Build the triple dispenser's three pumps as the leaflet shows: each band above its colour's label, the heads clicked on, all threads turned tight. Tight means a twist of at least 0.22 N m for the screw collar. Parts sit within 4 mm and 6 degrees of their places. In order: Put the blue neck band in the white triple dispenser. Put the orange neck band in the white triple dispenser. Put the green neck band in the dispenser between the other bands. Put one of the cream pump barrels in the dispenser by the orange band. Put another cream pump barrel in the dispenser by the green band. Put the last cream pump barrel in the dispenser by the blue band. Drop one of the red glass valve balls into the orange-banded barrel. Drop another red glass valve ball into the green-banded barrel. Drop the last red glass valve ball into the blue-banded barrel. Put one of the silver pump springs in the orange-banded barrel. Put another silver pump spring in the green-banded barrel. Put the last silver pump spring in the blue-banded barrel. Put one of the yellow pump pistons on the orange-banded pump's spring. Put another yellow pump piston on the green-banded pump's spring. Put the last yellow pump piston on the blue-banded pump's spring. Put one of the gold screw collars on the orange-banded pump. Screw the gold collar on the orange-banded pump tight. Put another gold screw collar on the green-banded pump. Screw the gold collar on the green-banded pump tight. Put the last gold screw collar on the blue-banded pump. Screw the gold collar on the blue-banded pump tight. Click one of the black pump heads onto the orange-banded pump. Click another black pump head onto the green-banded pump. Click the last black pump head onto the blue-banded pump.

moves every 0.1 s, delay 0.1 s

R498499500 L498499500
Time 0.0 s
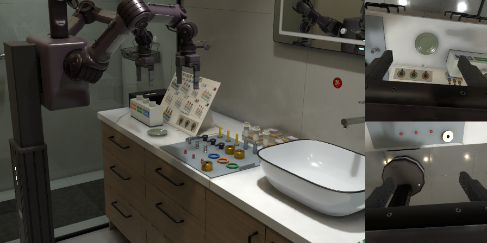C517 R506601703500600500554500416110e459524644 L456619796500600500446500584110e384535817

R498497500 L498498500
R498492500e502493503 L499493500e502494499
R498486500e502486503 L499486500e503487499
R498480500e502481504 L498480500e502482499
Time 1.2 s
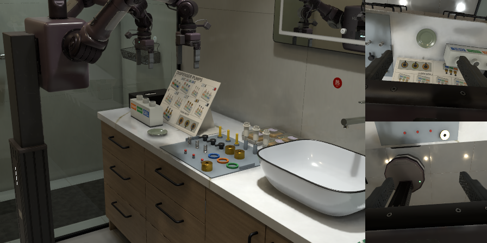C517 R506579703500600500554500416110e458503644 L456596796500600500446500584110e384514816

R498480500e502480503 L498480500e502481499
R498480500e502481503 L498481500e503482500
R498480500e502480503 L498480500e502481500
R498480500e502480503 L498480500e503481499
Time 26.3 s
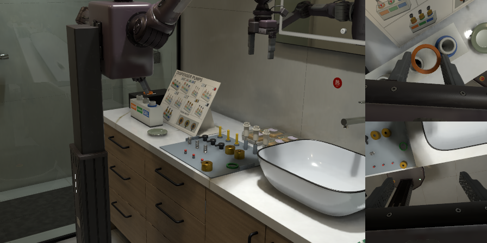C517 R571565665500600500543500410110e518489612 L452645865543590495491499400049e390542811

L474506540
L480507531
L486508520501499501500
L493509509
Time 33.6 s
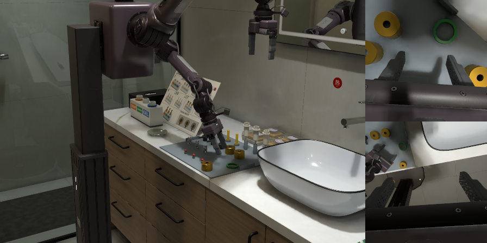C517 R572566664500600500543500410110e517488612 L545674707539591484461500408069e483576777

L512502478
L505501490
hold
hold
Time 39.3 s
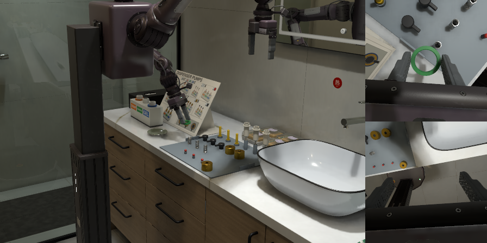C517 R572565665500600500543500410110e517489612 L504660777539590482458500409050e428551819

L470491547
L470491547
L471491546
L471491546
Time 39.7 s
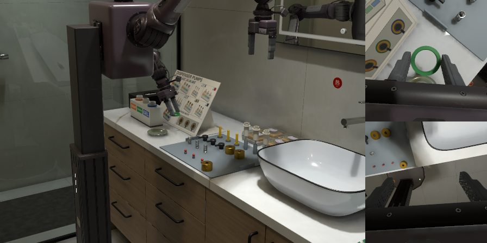C517 R571565665500600500543500410110e517489612 L490656801539590482458500409050e404546817

L471490546
L471490546
L471491545
L471491545
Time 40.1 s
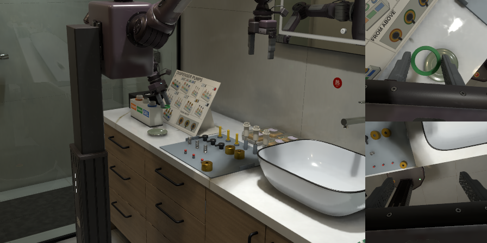C517 R571565665500600500543500410110e518489612 L479653820539590482458500409050e395544814

L470491546
L471492546
L471493546
L471494546
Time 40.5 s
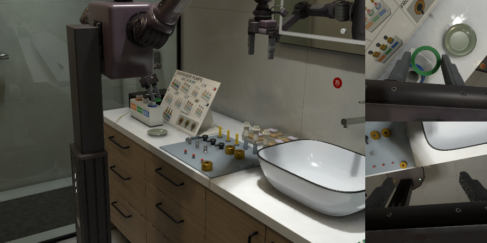C517 R571565665500600500543500410110e518489612 L465649843539590482458500409050e391543812

L471496545
L473498542
L479500532
L486502521
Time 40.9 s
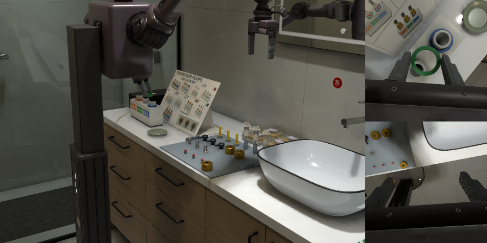C517 R571565665500600500543500410110e518489612 L453648862539590482458500409050e397544814

L493506510
L497509502
L498507499
hold
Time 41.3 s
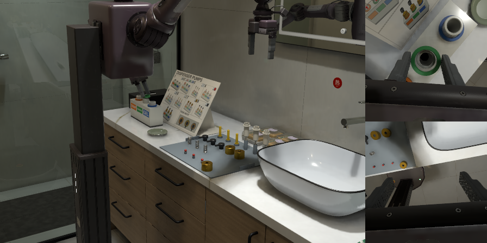C517 R571565665500600500543500410110e517489612 L452652865539590482458500409050e400545816

hold
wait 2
L500498498
L501498497
hold
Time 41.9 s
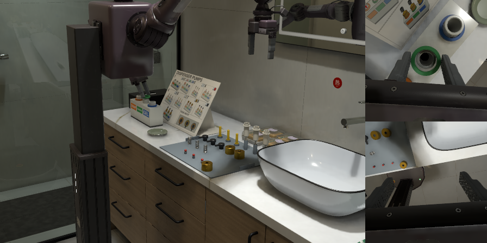C517 R571565665500600500543500410110e518489612 L452652865539591482458500409050e400545816

hold
hold
L499502498
L499507498
L500511498
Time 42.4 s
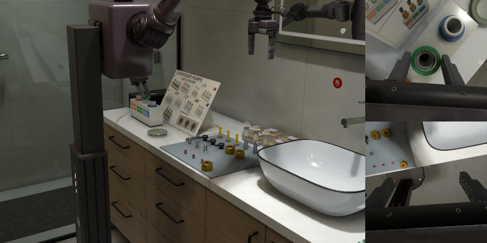C517 R571565665500600500543500410110e518489612 L452653864538591482458500409050e401546816

L500513499
L499512498
L499509498
hold
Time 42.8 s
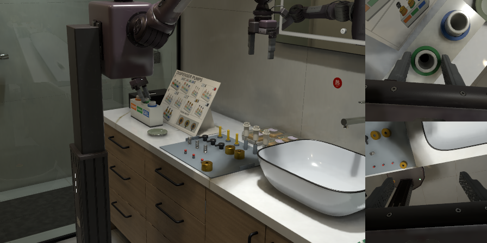C517 R572565665500600500543500410110e518489612 L452658864538591482458500409050e403547816

hold
hold
L500499499500500500513
hold
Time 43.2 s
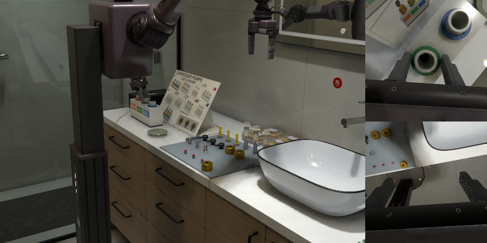C517 R571565665500600500543500410110e517489612 L452659864539591482458500409050e404548816

hold
hold
hold
hold
L499492498
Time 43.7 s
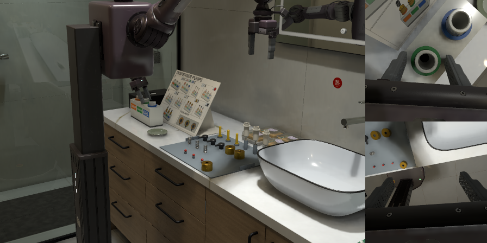C517 R571565665500600500543500410110e517489612 L452659864538591482458500409063e404548816

L500481499
L503474496501499500479
L507473489501497500500
L516479479500495501500
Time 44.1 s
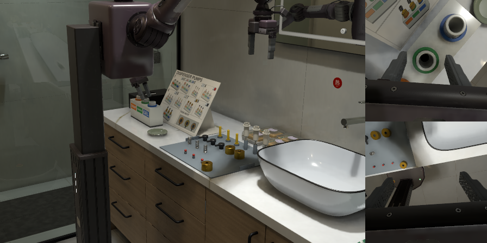C517 R571565665500600500543500410110e517489612 L452653864539591483459500409063e400545815

L527489468500494501500
L534496460500494500500
L536499458500494500500
L536498458500494501500
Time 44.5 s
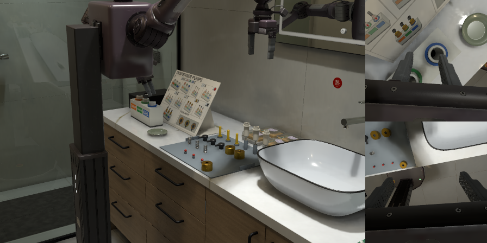C517 R571565665500600500543500410110e518489612 L465647849539591487468500405042e392542812

L536498457500493501500
L536498457500493500500
L536497457500494500500
L536498457500494501500
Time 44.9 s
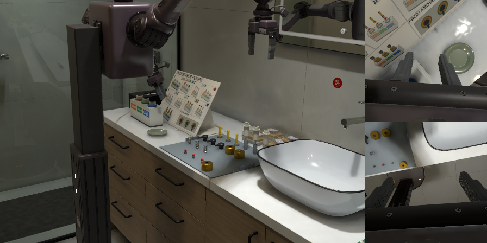C517 R571565665500600500543500410110e518489612 L481647830539592491478500402042e395543814

L536498458500494501500
L536498458500494500500
L537498459500494500500e535504511
L538498460500494501500e543505510
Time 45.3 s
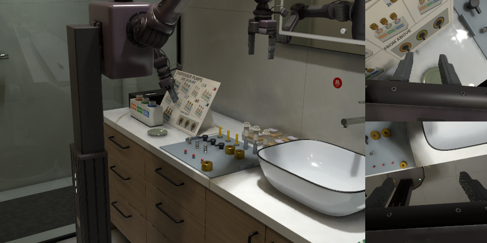C517 R572565665500600500543500410110e518489612 L495646814539592494486500401042e403545816

L539497461501493501500e547507508
L538499460500493501500
L540498462500494500500
L541498463500494501500
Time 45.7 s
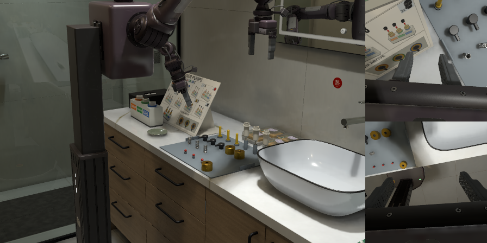C517 R572565665500600500543500410110e517489612 L513646796538593499496500400042e422548819

L541498464500493501500
L542497465500493500500
L542498465500494500500e557506481
L542498464500494501500
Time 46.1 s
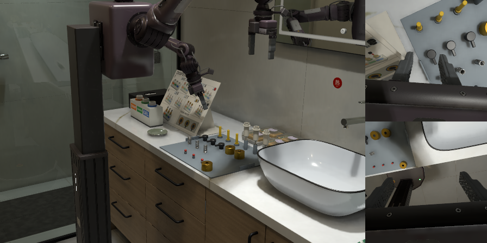C517 R572565665500600500543500410110e517489612 L531645780537593502506500400042e446552816

L541498465500494501500
L541498465500494501500
L542497465500494500500
L541497465500493500500
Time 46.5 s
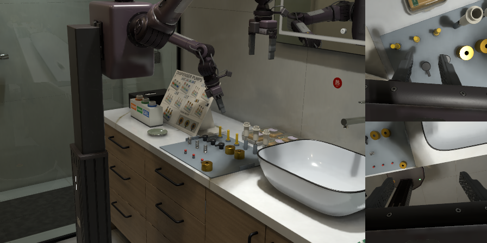C517 R572566664500600500543500410110e517489612 L553645763535594506517500401042e475556799

L540498467500493500500
L534498471500495500500
L524498478500497500500
L513498488500498500500
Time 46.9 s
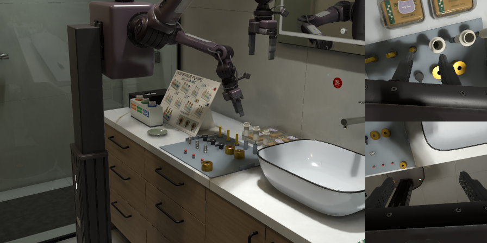C517 R572566664500600500543500410110e517489611 L568644750533594509525500403042e486557785

hold
L499499501
hold
hold
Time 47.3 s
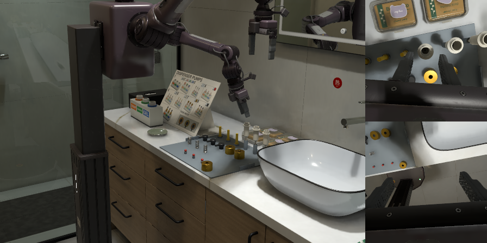C517 R572565664500600500543500410110e517489612 L572644747533594509527500404042e489557780

hold
hold
L498500501
L497500502
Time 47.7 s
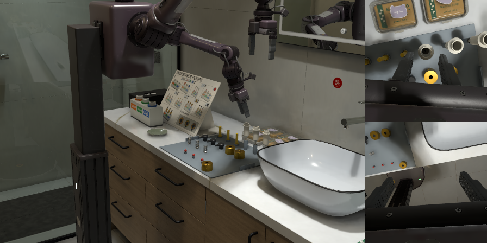C517 R572566664500600500543500410110e517489611 L572644746533594509527500404042e489557780

hold
hold
hold
L503508500
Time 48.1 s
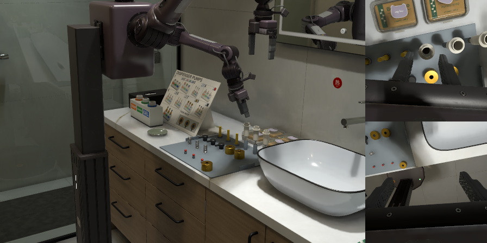C517 R572565664500600500543500410110e517489611 L572644747533594509527500404042e489558780

L507517501
L506519501
L503516501500500500477
L499513500
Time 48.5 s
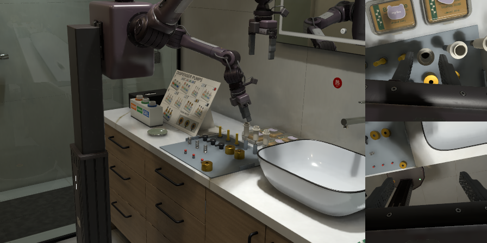C517 R572566664500600500543500410110e517489611 L575652747533594509527500404042e491561775

L498508500
L498503501
hold
L498499500
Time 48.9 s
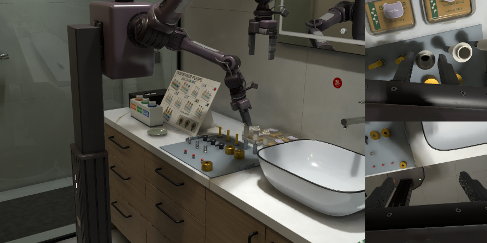C517 R572565664500600500543500410110e517489611 L575655747533594509527500404025e490562774

hold
hold
L498499500500500499495
hold
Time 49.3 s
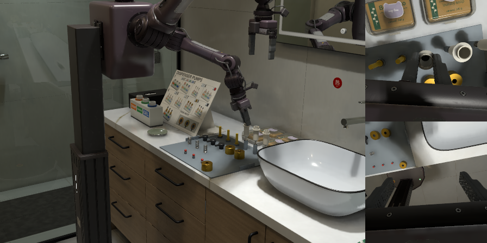C517 R572566664500600500543500410110e517489611 L575655747533594509527500404023e490562774

hold
hold
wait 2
L499489501
L499477501
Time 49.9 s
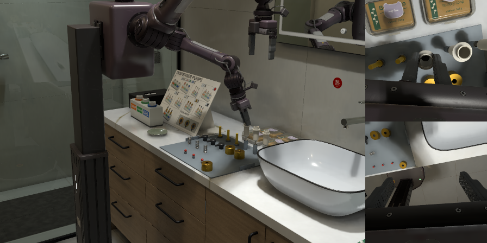C517 R572566664500600500543500410110e517489611 L575655747533594510527500404023e490562775

L498469501
L496468501
L491470506
L484474512
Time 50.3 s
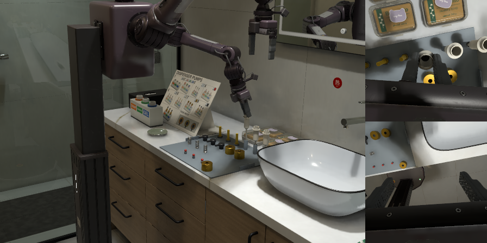C517 R572566664500600500543500410110e517489611 L574642747534594509527500404023e489556780

L472482521
L460490529e474493537
L456493533e467492540
L455494534e464495536
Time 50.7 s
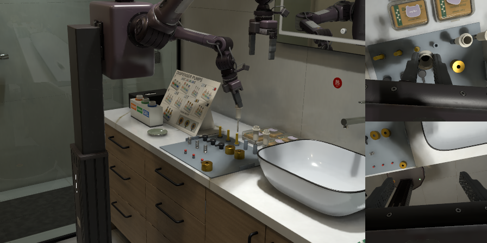C517 R572566664500600500543500410110e517489611 L561635758534594510527500404023e478552797

L455494533
L456493533
L457493534
L457494535
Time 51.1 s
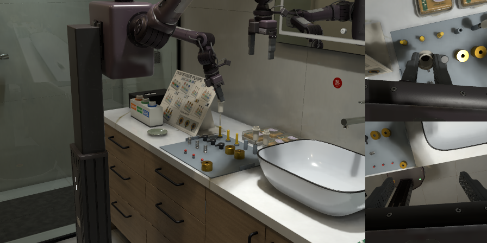C517 R572565664500600500543500410110e517489611 L544632771534594509527500404023e463550808

L458493536
L459493537
L460493538
L461492538
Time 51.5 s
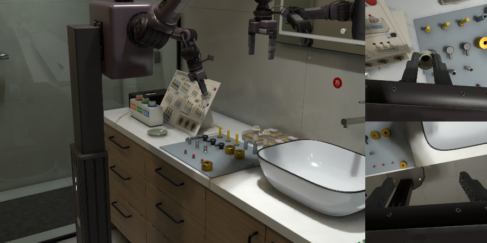C517 R572565665500600500543500410110e517489612 L526629787534594509527500404023e440548818

L462492538
L462492539
L462493539
L463492540
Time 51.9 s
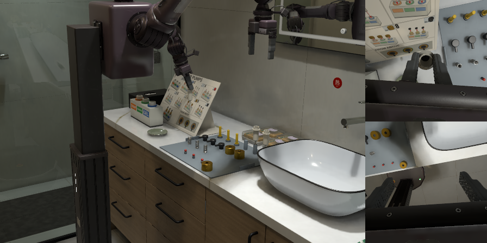C517 R572565665500600500543500410110e517489612 L508626807534594509527500404023e411544818

L463492540
L463492540
L463492539
L464492539
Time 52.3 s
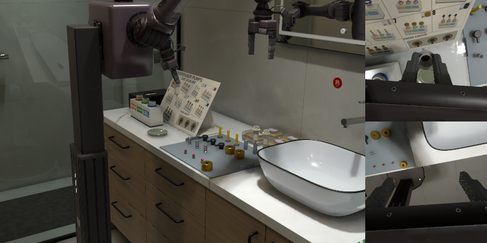C517 R571565665500600500543500410110e517489612 L491622826534594509527500404023e394541813

L463492540
L463491539e483500490
L463491539e486502492
L463492539e489501493
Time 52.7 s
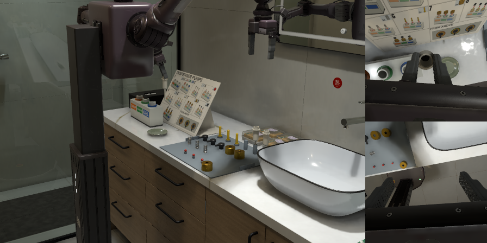C517 R571566665500600500543500410110e517489612 L476619844534594509526500404023e384541808

L463493539
L463495539500499501500
L463497539
L464500539
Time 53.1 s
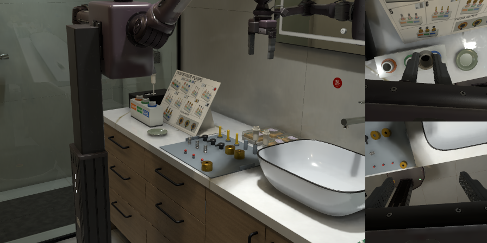C517 R571565665500600500543500410110e518489612 L459617862533594509527499404023e382540806

L465504538
L466507535
L473506527
L482504518
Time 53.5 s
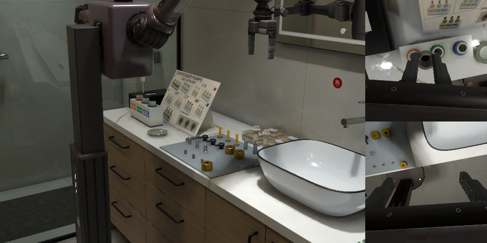C517 R571565665500600500543500410110e518489612 L446619877533594509527499404023e385539808

L491501508
hold
hold
hold
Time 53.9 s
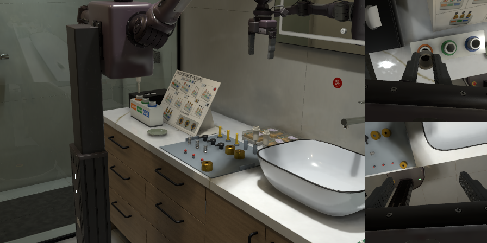C517 R571565665500600500543500410110e518489612 L441620883533594509527500404023e387540810

hold
hold
hold
hold
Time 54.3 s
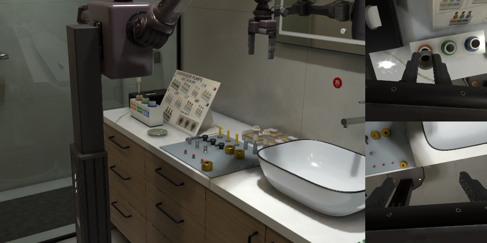C517 R571565665500600500543500410110e518489612 L441620883533594509527500404023e387540810

hold
L501509498
L501520498
L501528498
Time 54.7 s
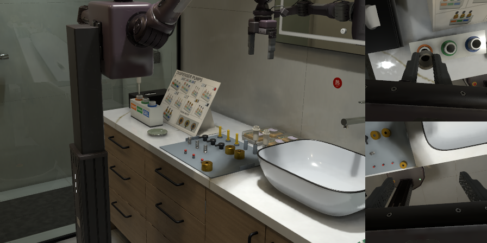C517 R571565665500600500543500410110e518489612 L442625882533594509527500404023e388540810

L500532498
L499530499
L499524499
L500517498
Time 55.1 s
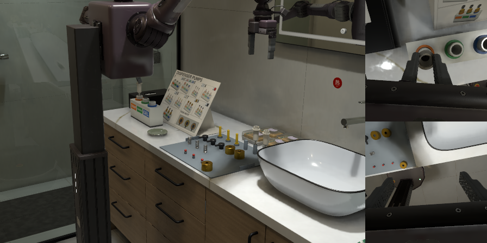C517 R571565665500600500543500410110e518489612 L442637883533594509527500404023e390541811

L499511498
L499512498
L500515498
L500519499
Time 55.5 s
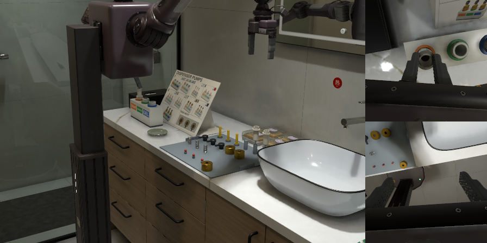C517 R571565665500600500543500410110e518489612 L442645882533594509527500404023e394543813

L499520499
L499516498
L499511499
L500505498
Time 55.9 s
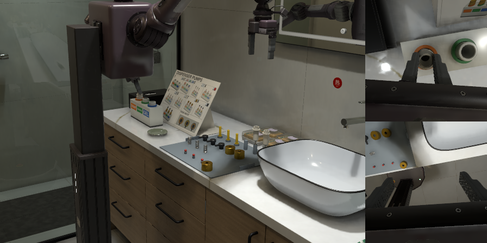C517 R571565665500600500543500410110e518489612 L442653883533594509527500404023e397545814

hold
hold
hold
L500499499500501500513
hold
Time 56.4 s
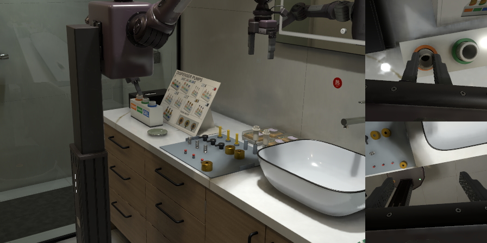C517 R571565665500600500543500410110e518489612 L442653882533594509527500404023e397545814

hold
hold
hold
hold
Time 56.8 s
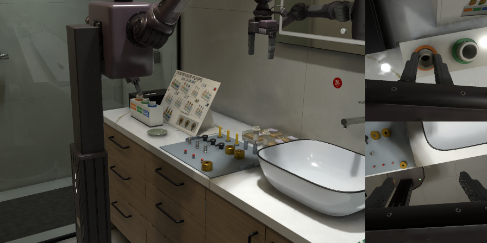C517 R571565665500600500543500410110e518489612 L442653882533594509526500404036e397545815

L499497499
L500488498
L502479496500500500506
L509479487500500499500
